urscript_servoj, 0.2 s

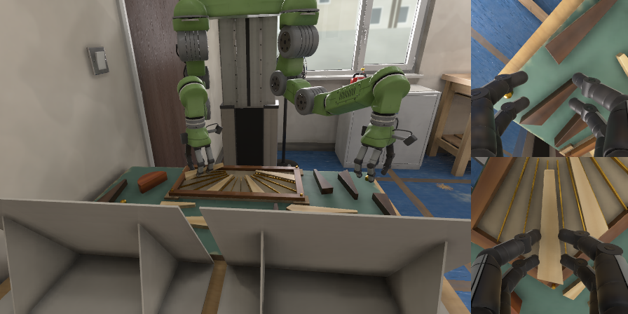R joints -13 -37 77 78 105 165 77, 396 -123 80, 1 0 -100, 75 66 1, 18, tips 19 -16 146, 18 18 146, -18 21 146, -18 -21 146. L joints 32 -23 86 51 117 152 -142, 413 408 95, 0 0 -100, 69 -72 0, 53, tips 18 35 146, 18 -34 146, -18 -34 146, -18 34 147. Torso joints 689. Base. Camera 1154 113 472, -90 -14 -41, -13 99 -4
servoj([-0.2304, -0.6414, 1.3494, 1.3685, 1.8364, 2.8732, 1.3460]) # right
rq_move(219) # right
set_thumb([0.019, -0.016, 0.146]) # right
set_index([0.018, 0.018, 0.146]) # right
set_middle([-0.018, 0.021, 0.146]) # right
set_ring([-0.018, -0.021, 0.146]) # right
servoj([0.5645, -0.4043, 1.5005, 0.8956, 2.0420, 2.6444, -2.4737]) # left
rq_move(148) # left
set_thumb([0.018, 0.035, 0.146]) # left
set_index([0.018, -0.034, 0.146]) # left
set_middle([-0.018, -0.034, 0.146]) # left
set_ring([-0.018, 0.034, 0.147]) # left
set_torso([0.689])
set_base([0.000, 0.000, 0.0000])

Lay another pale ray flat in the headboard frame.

servoj([-0.2455, -0.8172, 1.3667, 1.5098, 1.8486, 2.8546, 1.6631]) # right
rq_move(248) # right
set_thumb([0.019, -0.004, 0.141]) # right
set_index([0.018, 0.001, 0.140]) # right
set_middle([-0.018, 0.001, 0.139]) # right
set_ring([-0.018, -0.001, 0.139]) # right
servoj([0.5641, -0.4015, 1.4873, 0.9060, 2.0438, 2.6417, -2.4712]) # left
rq_move(147) # left
set_index([0.018, -0.035, 0.147]) # left
set_middle([-0.018, -0.035, 0.147]) # left
set_torso([0.691])
set_base([0.000, 0.000, 0.0001])
